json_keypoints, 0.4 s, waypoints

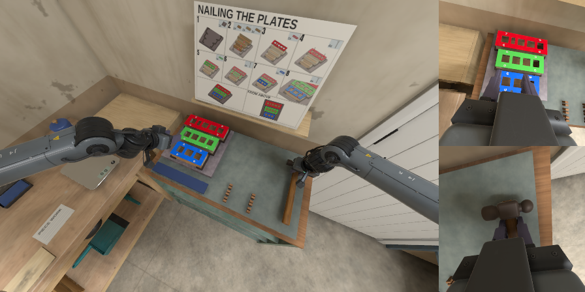R 553 -312 58, 22 -3 -98, -28 -96 -3, 25. L 564 252 223, 67 -20 -71, -29 -96 -1, 44. Base. Head 8 58. Camera 228 10 729, 53 7 -85, 14 -99 0
{"right": {"points": [526.9, -308.4, 175.3, 559.1, -290.6, 58.9, 546.4, -333.3, 57.4]}, "left": {"points": [483.3, 275.9, 308.2, 555.0, 221.3, 222.7, 573.5, 282.8, 223.0]}, "base": [0.0, 0.0, 0.000], "head": [0.139, 1.011]}

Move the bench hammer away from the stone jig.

{"right": {"points": [527.8, -308.3, 175.4, 556.9, -302.0, 58.7, 551.2, -321.2, 58.0]}, "left": {"points": [484.0, 275.6, 308.4, 555.8, 221.0, 223.0, 574.3, 282.5, 223.3]}}
